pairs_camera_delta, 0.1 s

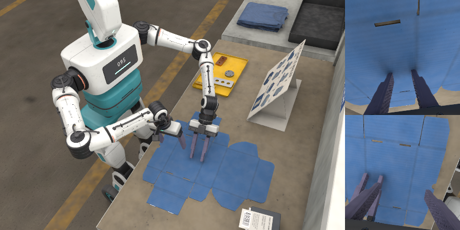R 1 124 1353, 22 54 81, -89 -22 39, 100. L 114 195 1407, -20 96 19, 91 26 -33, 40. Base. Camera 1187, -7 -68 -73

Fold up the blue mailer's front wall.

R: position x=-4 y=+4 z=+6 rotation rx=-0.5 ry=-0.1 rz=+0.9 | L: position x=-1 y=+7 z=+11 rotation rx=+1.1 ry=+0.1 rz=+0.1 grip=+1 | base forward=+0 left=+0 turn_left=+0.0
